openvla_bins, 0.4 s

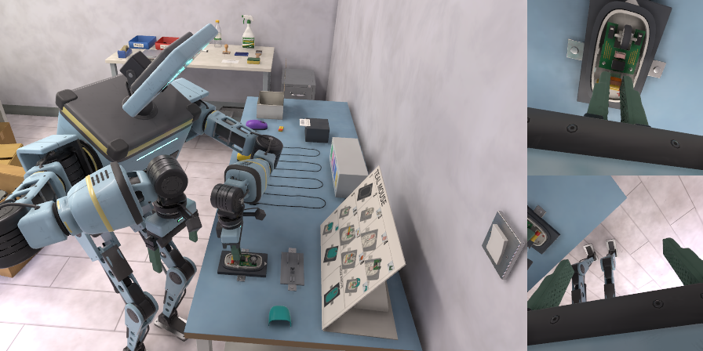R -204 176 906, -3 84 54, -53 45 -72, 110. L -80 234 1164, 8 83 54, -6 55 -83, 14. Base. Camera 1699, 3 -84 -54

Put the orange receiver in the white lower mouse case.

128 128 128 128 128 128 255 128 132 130 128 128 128 26 128 128 128
